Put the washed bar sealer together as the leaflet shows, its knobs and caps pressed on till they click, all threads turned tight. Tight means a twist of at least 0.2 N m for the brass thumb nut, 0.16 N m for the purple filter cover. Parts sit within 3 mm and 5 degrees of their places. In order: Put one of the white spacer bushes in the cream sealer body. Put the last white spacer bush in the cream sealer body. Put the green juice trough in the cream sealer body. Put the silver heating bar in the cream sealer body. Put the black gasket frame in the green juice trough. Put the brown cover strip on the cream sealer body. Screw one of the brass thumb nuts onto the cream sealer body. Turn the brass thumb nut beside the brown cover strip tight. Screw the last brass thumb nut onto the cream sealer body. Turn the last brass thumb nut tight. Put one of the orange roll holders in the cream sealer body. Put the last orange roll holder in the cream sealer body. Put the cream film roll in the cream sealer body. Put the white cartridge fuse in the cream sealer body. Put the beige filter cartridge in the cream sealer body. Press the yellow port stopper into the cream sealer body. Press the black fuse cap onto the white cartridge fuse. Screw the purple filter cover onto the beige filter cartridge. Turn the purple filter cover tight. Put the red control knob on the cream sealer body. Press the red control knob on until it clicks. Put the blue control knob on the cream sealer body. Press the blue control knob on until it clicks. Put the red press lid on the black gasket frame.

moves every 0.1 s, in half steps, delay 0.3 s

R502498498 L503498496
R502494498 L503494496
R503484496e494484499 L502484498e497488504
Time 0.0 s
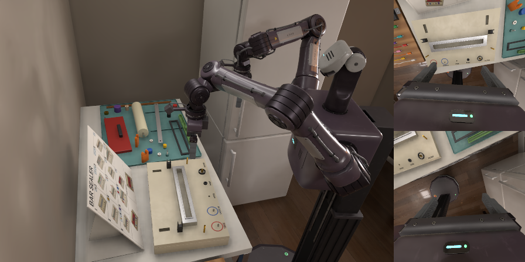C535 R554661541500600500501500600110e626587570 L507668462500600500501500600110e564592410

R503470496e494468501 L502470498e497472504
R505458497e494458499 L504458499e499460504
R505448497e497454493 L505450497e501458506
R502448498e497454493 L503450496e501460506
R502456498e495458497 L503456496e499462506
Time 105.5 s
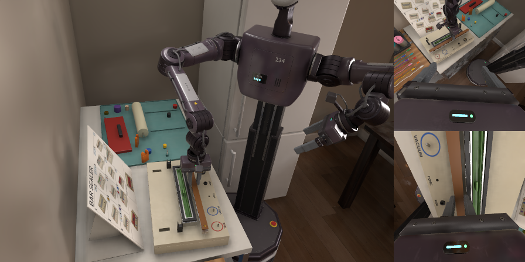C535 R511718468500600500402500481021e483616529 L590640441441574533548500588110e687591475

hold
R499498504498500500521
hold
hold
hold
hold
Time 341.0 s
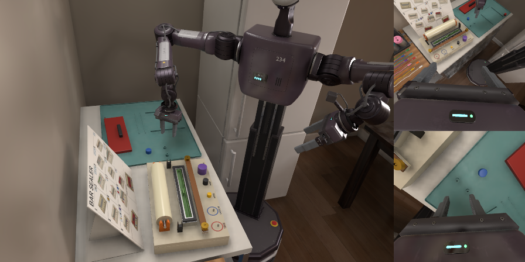C535 R479711543500600500407500538048e471616609 L591640442441574533549500587110e688591476

R476510628e580486581
R487510628502496502500e585482572
R495510627
R501510629500496500500
R507512628e580472539
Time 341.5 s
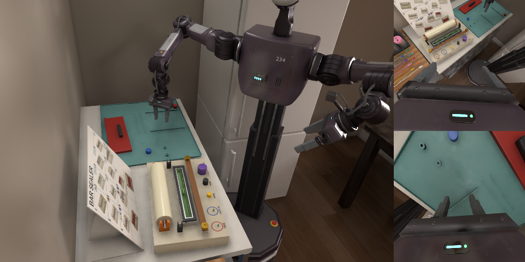C535 R468714577501600500406501535048e491614637 L591639442441574533549500587110e688591475

R518512626500498500500e581472533
R528514624500496500500e558448514
R534514623e532418494
R537514622500498502500e506410479
R538514618500498502500e487422471
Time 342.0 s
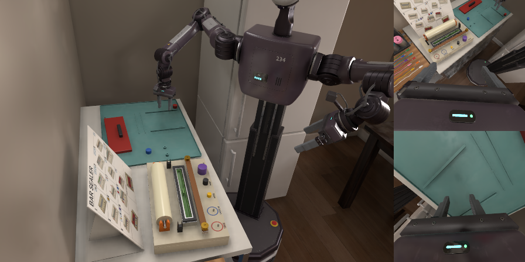C535 R470717609501600500405501533048e515606650 L591639442441574533549500587110e687591475

R534516605e473450470
R526522585500498500500e466478477
R517528556e459496482
R509528528e467510491
R504524509e482516498
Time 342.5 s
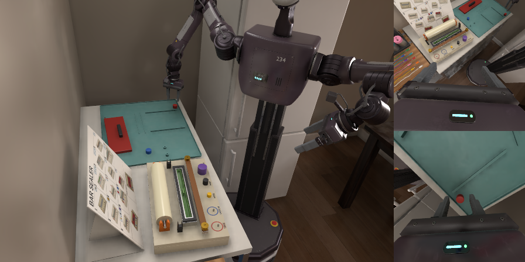C535 R480722644500600500405501530048e516586645 L591640442441574533548500587110e687591475

R504518503
R504510501
R502502500
hold
hold
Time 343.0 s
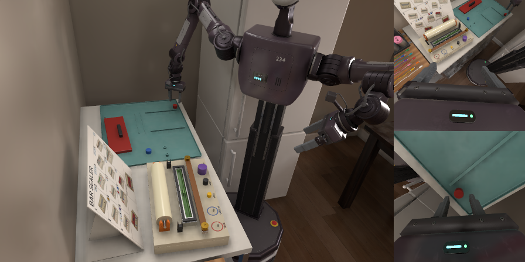C535 R481729650501600500404501530048e509588643 L591640442441574533548500587110e687591475

hold
hold
hold
R504500499
hold
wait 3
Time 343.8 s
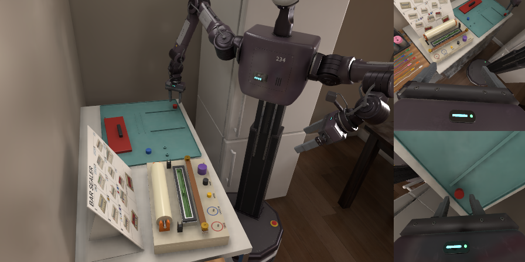C535 R482729649500600500404501530048e509589643 L591640442441574533548500587110e687591475

hold
hold
R502514500502498502496
R500528500
R500532500
R502528502
R502516502
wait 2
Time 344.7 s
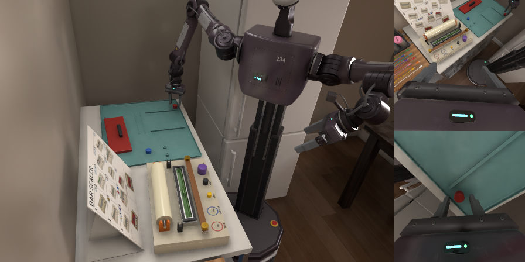C535 R481733649499600500404499529048e506593644 L591640442441574533548500587110e687591475

hold
hold
hold
R502500500500500500474
hold
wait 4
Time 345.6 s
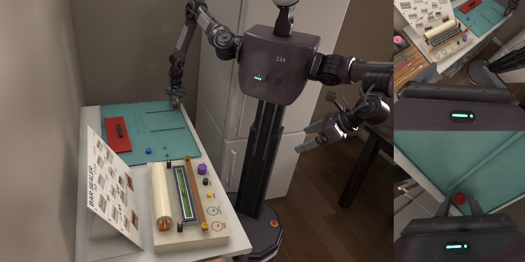C535 R482736649500600501404499529044e505595644 L591640442441574533548500587110e687591475

hold
hold
R502488502
R502470502
R502460500
R502462500
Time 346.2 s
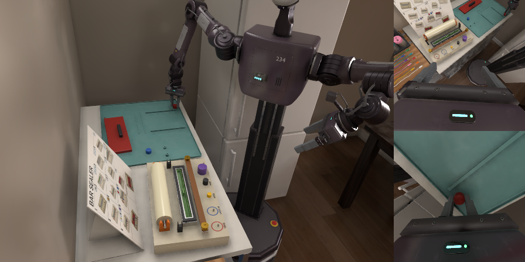C535 R482736649500600501404499529026e505595644 L591640442441574533548500587110e687591475

R502474500
R502488500
hold
hold
hold
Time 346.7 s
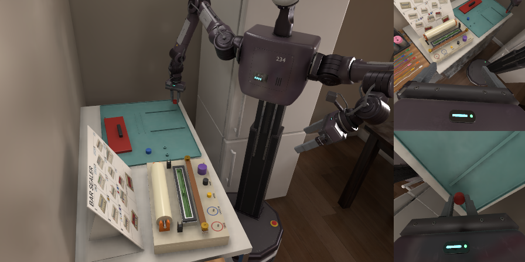C535 R481728649499600501404499529026e509587643 L591640442441574533548500587110e687591475

hold
B503503500
B513511500
B524521500
B532528500
B532528500
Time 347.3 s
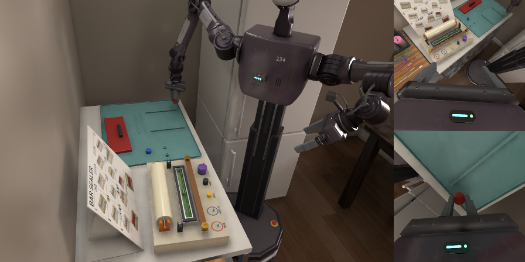C535 R482728649500600500404500529026e509587642 L591639442441574533548500587110e687591475

B526523500
B513512500
hold
R495510524496500499500
hold
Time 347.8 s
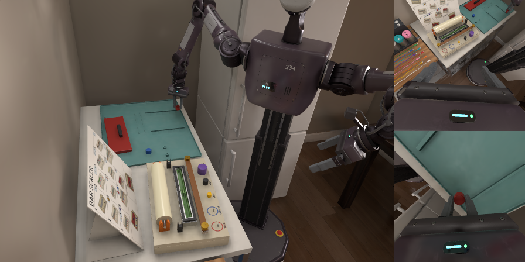C535 R487726627499600502404499529026e514587623 L597641419441574533548499588110e692591456

hold
hold
hold
hold
hold
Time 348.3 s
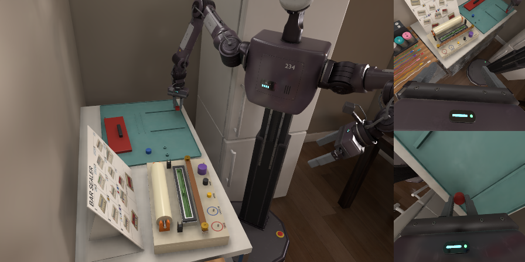C535 R486728631500600499404500529026e514587623 L596638424441574532549501587110e692591455

hold
R497496493 L500496508
R495490474
R491484453
R489478434500498500500
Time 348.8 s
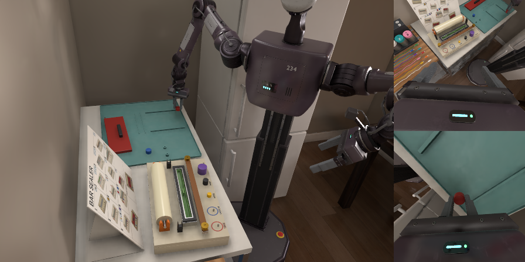C535 R487727628500600500404499529026e514587622 L596640421441574533549500587110e693591455

R486476418
R481476402500498500500
R477476391e482500490
R477476383500496500500e477512493
R478476375
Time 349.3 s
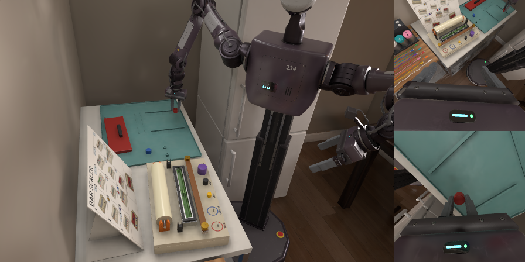C535 R483723614499600500404499528026e513584620 L596640421441574533548500587110e692591455

R481478374498498500500
R487480373498498500500 L502500500
R493482372500496500500
R499484373500496500500
R505486373e435566460
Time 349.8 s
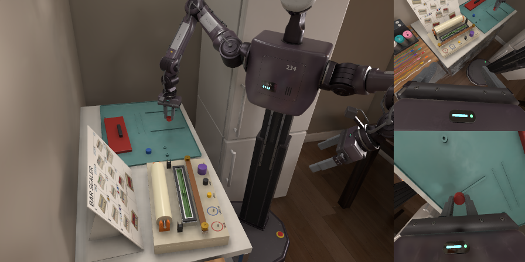C535 R477717581500600500403500525026e505587617 L596640421441574533549500587110e692591455

R507486373500498500500
R510486371500496500500
R517488373500496500500
R523488374
R529490375500498500500
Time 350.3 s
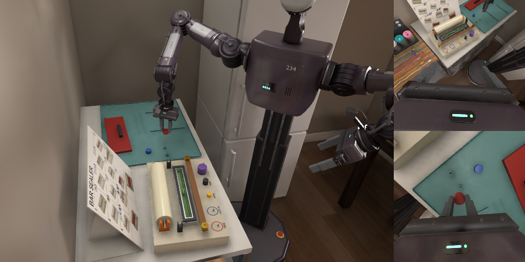C535 R477712545500600500403500523026e487603606 L596640421441574533549500587110e693591455

R537492377500496500500
R545494378498496500500e475552372
R549494379498496502500e484528366
R551494380e495512362
R555496380500496500500e506494358
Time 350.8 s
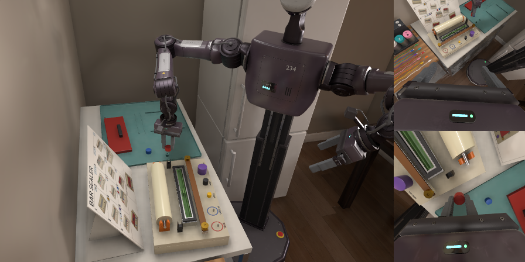C535 R483710509500600501402500520026e473623579 L596640421441574533549500587110e693591455

R560496384e515470362
R563496388498496500500e529458365
R569496391e545454366
R574498395498498500500e561450371 Le495494497
R578502397498496500500e575458378 Le493496496
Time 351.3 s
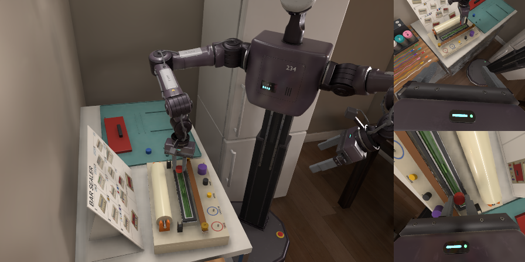C535 R497709475500600501401500517026e473624542 L596640421441574533548500587110e693591455

R577504399e583484392
R576504405e588504406
R570506414500496500500
R559508430
R548510446498498500500
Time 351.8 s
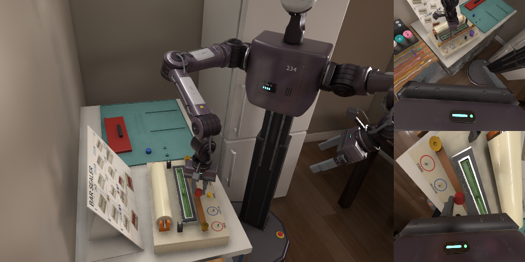C535 R515709448500600500401500514026e490613509 L596640421441574533549500587110e693591455

R532514464
R518522479
R508526491
R502526498
R500520502
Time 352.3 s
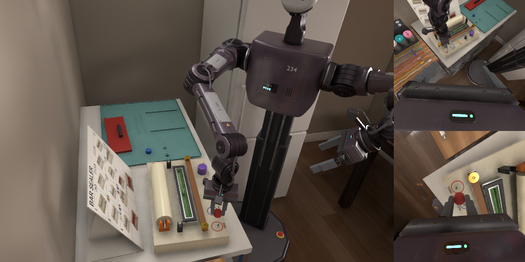C535 R533712426500600500401500512026e511617493 L597640421441574533548500587110e693591455

R499512504
hold
hold
hold
hold
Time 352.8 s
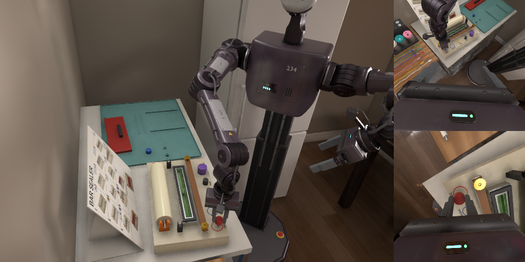C535 R534718424500600500401500512026e515621491 L596640421441574533549500587110e693591455

hold
R497500505
R496498507
R497498505
hold
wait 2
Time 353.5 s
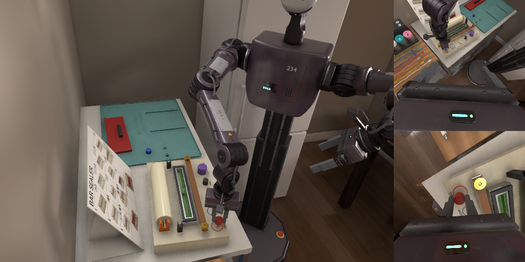C535 R534719425500600500401500512026e514621492 L596640421441574533549500587110e693591455

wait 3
R499506504
R502514502
R502520502
R500518502
R500520502
hold
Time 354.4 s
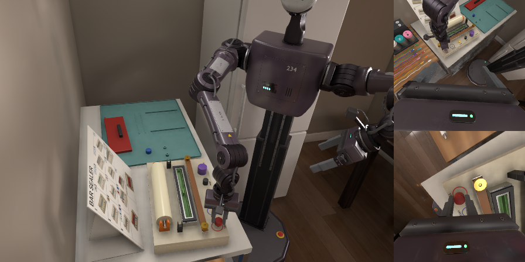C535 R533720425500600500401500512026e515623491 L596640421441574533549500587110e693591455

R500520502502500498500
hold
hold
R499512504
R499506504
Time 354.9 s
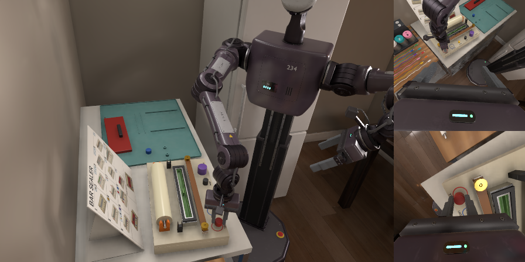C535 R534721425500600500401500512026e517623491 L597640422441574533549500587110e693591455

R500498502
R500492502
R499490504
hold
hold
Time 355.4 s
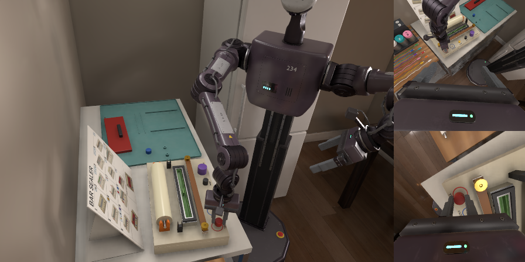C535 R534721424500600501401500512026e516623491 L596640421441574533549500587110e693591455

hold
hold
hold
hold
hold
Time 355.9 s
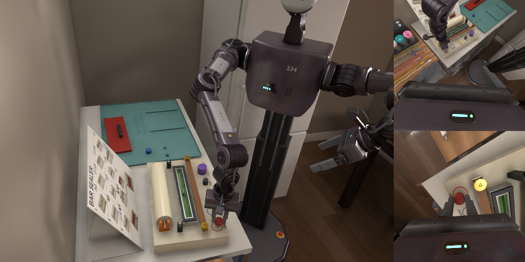C535 R534719424500600500401500512026e515622491 L597640421441574533548500587110e693591455

hold
R499506506
R499512504500498500500
R499516504
R499516504
R499510504
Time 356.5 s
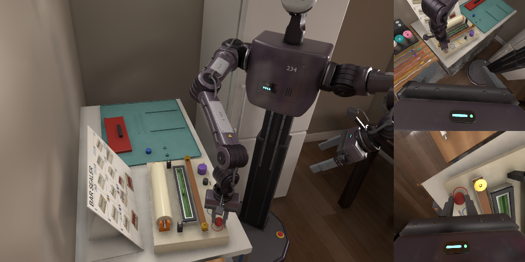C535 R534720424500600500401500512026e515623491 L596640421441574533549500587110e693591455

hold
R499500506
hold
hold
R499500504500500500510
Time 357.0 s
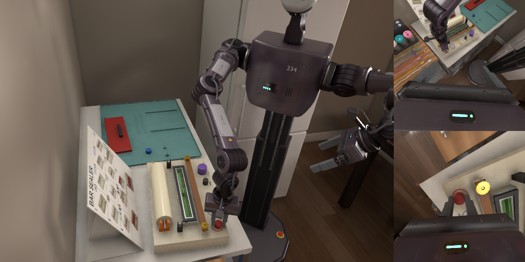C535 R534723424500600501401500511026e517625491 L597640421441574533549500587110e693591455

R499500504500500500509
hold
hold
hold
hold
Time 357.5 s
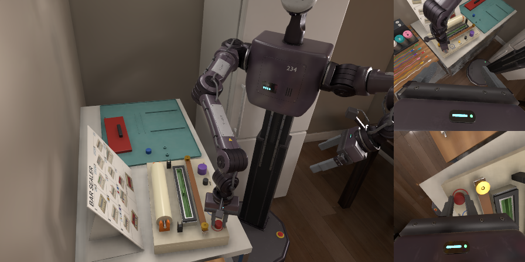C535 R534723424500600501401500511026e517625491 L596640421441574533549500587110e693591455

R499496506
R499482506
R499470504498500500500
R499478504e500484498
R499492506
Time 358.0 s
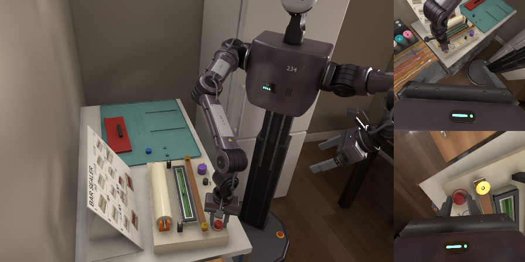C535 R534723424500600501401500511035e517625491 L596640421441574533549500587110e693591455

hold
hold
R499498504500500500465
hold
hold
hold
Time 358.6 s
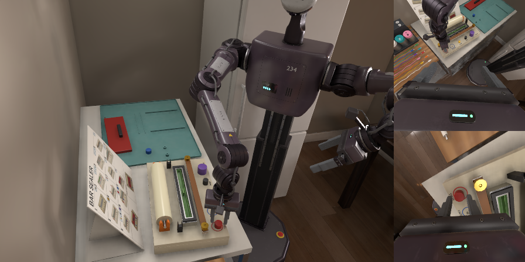C535 R534719424500600500401500511035e515621491 L596640421441574533549500587110e693591455

hold
hold
R499500504
R499504504
R499508504500502502500
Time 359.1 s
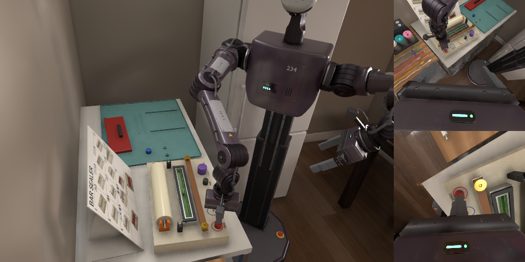C535 R534719424500600500401500511000e515621491 L596640421441574533549500587110e693591455

R499508504
R499506504
hold
hold
hold
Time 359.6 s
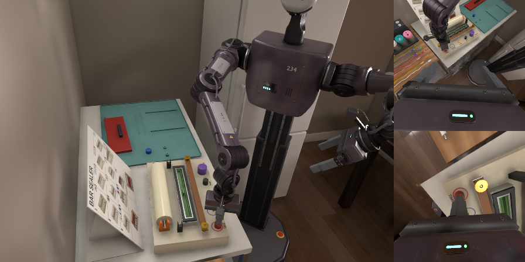C535 R534721424499600500401499512000e516622491 L596640421441574533549500587110e693591455

R499512504
R499520504
R499528504
R497534504
R497534504
hold
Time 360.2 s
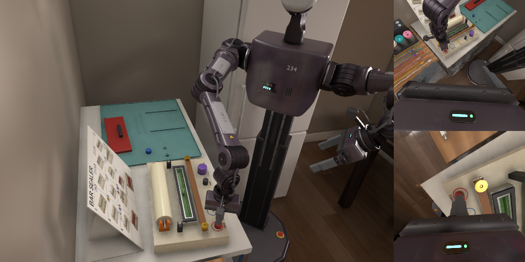C535 R534721424499600500401499512000e517623491 L597640422441574533549500587110e693591455

R497524504
R497514504
R499508504
R499504504
R499502504
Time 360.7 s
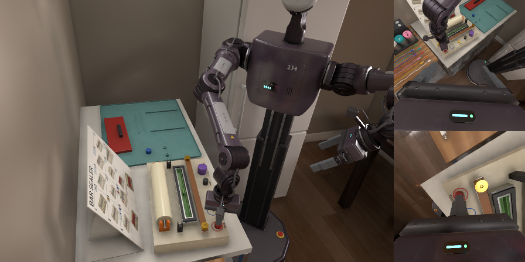C535 R534721424499600500401499512000e518623490 L597640422441574533549500587110e692591455

hold
hold
hold
R497480504498500500540
R496458507498500500540
